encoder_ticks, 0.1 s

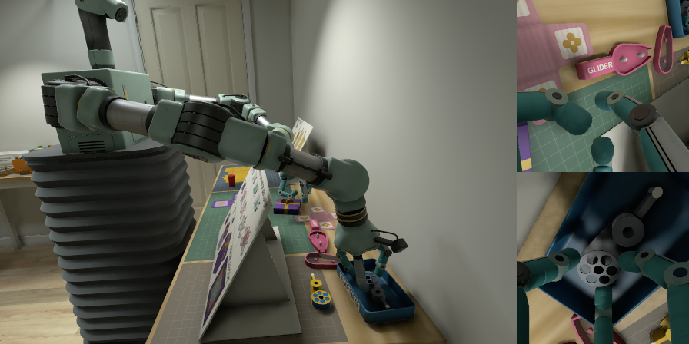R joints 82 31 -117 46 -90 59 -11, 672 -343 29, 22 4 -97, -96 -15 -22, 38, tips 0 -32 147, 22 12 146, -19 12 146. L joints 81 22 -108 81 -94 34 -23, 594 -22 87, 23 -60 -77, 27 -72 64, 9, tips 0 0 147, 16 -10 108, -16 -10 108. Torso joints 413. Base. Camera 458 -858 443, -1 96 -29, 100 -1 -7
2981,2398,721,2574,1029,2715,1924,38,0,-32,147,22,12,146,-19,12,146,2974,2304,825,2974,976,2430,1782,9,0,0,147,16,-10,108,-16,-10,108,413,0,0,2048

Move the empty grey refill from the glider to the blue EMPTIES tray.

3006,2412,714,2609,1019,2724,1941,53,0,-40,147,32,18,146,-30,18,146,2974,2304,824,2975,976,2430,1783,9,0,0,147,16,-10,108,-16,-10,108,413,0,0,2048
